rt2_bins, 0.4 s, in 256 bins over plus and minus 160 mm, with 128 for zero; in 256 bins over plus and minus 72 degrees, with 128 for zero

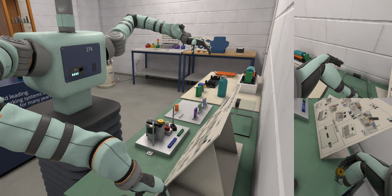R 514 -211 53, 0 0 -100, 80 59 0, 19, tips 13 24 104, 20 56 105, 5 55 105. L 408 512 341, 49 -59 -64, -77 -64 0, 81, tips 13 9 104, 18 -86 105, 4 -88 105. Base. Camera 682 -500 469, -49 80 -36, 86 52 -2

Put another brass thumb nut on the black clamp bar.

0 106 140 137 128 128 148 243 128 130 128 128 127 128 128 128 127 128 128 128 128 128 128 0 128 128 128 128 128 128 128 128 128 128 128 128
